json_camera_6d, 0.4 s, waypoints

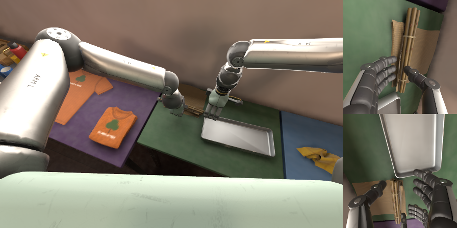R 206 -19 664, -1 52 85, -40 78 -48, 60, tips 0 -40 145, 23 38 146, 0 38 146, -23 38 147. L 46 -40 721, 19 7 98, 33 -94 0, 16, tips 0 17 145, 23 -16 147, 0 -16 147, -23 -16 147. Base. Camera 659, 0 -53 -85
{"right": {"position": [0.206, -0.019, 0.664], "rotation": [0.918, 0.342, -0.200, -0.396, 0.782, -0.482], "gripper": 0.060, "thumb": [0.000, -0.040, 0.145], "index": [0.023, 0.038, 0.146], "middle": [0.000, 0.038, 0.146], "ring": [-0.023, 0.038, 0.147]}, "left": {"position": [0.046, -0.040, 0.721], "rotation": [-0.924, -0.327, 0.200, 0.334, -0.942, 0.004], "gripper": 0.016, "thumb": [0.000, 0.017, 0.145], "index": [0.023, -0.016, 0.147], "middle": [0.000, -0.016, 0.147], "ring": [-0.023, -0.016, 0.147]}, "base": [0.000, 0.000, 0.000]}

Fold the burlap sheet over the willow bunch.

{"right": {"position": [0.206, -0.019, 0.664], "rotation": [0.919, 0.341, -0.200, -0.395, 0.783, -0.480], "gripper": 0.060, "thumb": [0.000, -0.040, 0.145], "index": [0.023, 0.038, 0.146], "middle": [0.000, 0.038, 0.146], "ring": [-0.023, 0.038, 0.147]}, "left": {"position": [0.046, -0.061, 0.735], "rotation": [-0.921, -0.331, 0.204, 0.337, -0.942, -0.004], "gripper": 0.016, "thumb": [0.000, 0.019, 0.146], "index": [0.023, -0.016, 0.147], "middle": [0.000, -0.015, 0.147], "ring": [-0.023, -0.016, 0.147]}, "base": [0.000, 0.000, 0.000]}
